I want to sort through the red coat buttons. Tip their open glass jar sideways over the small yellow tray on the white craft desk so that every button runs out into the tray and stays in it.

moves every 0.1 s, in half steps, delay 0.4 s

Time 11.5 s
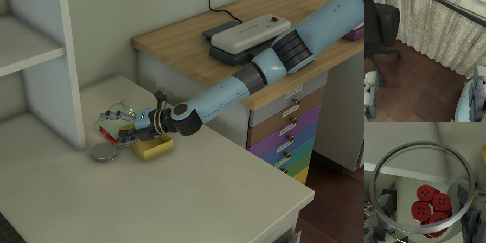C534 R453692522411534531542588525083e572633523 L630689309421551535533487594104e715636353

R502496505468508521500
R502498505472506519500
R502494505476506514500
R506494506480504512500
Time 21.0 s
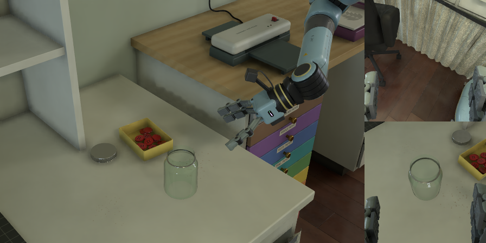C534 R527670488420560498498500600104e600613560 L630689309421551535533487594104e715636353

hold
hold
hold
hold
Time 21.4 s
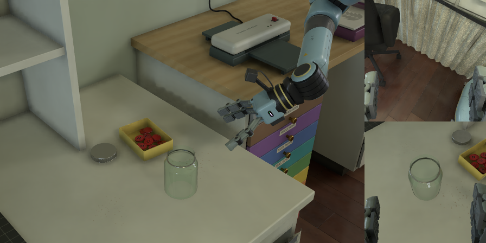C534 R527671487420560498498500600104e600613560 L630689309421551535533487594104e715636353

done
